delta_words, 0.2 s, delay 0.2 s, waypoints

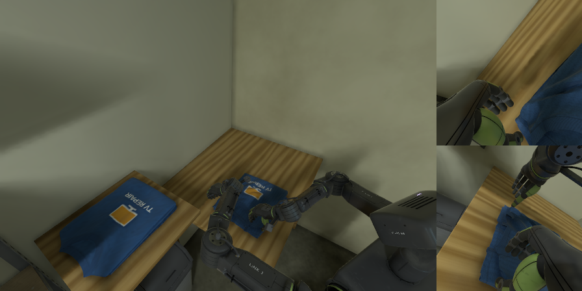R 159 868 546, -8 100 0, -67 -5 74, 46, tips 15 17 124, 21 77 125, 4 77 125, -12 77 121, -28 80 109. L -15 869 689, -7 100 -1, 60 3 -80, 45, tips 15 -17 124, 21 -77 126, 4 -77 125, -13 -78 122, -28 -79 109. Base. Camera 1745, -1 60 80, 100 2 0

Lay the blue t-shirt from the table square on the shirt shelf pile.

R right 23 down 45 away 17 tipaway 4 ccw 8 tipleft 1 open 1t500499500i500500500m500500500r500500500l500500500 L left 2 down 44 away 26 tipnear 3 ccw 14 tipright 8 open 1t500501500i500500500m500500500r500500500l500500500 B500500500
